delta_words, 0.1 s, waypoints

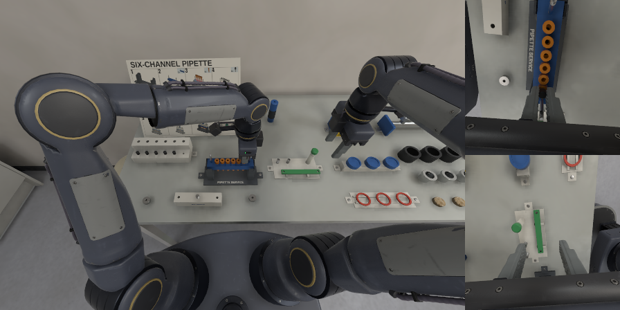R 293 429 328, 0 100 1, 1 1 -100, 50. L 39 502 336, 0 100 -1, -1 1 100, 10. Base. Head -6 55. Camera 1406, 0 82 57, 100 0 0

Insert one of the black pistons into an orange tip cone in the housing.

R away 1 L down 10 tipaway 0 close 10 B500500500 E500500
